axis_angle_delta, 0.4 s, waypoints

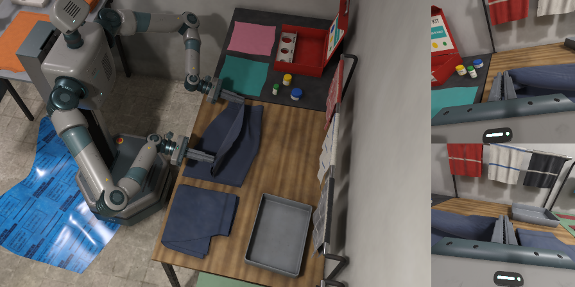R 653 -199 946, 98 1 -17, 0 -100 0, 2. L 714 189 899, 96 0 -29, 0 -100 0, 6. Base. Camera 902 -1049 2436, -14 53 -84, 97 22 -2

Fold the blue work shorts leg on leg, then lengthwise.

right position: -3.1 0.0 -3.3; rotation: -0.10 1.00 0.01 1.8; gripper: 0.0
left position: -1.7 0.0 -1.8; rotation: -0.12 0.98 0.16 2.7; gripper: 0.7
base: 0.0 0.0 0.0
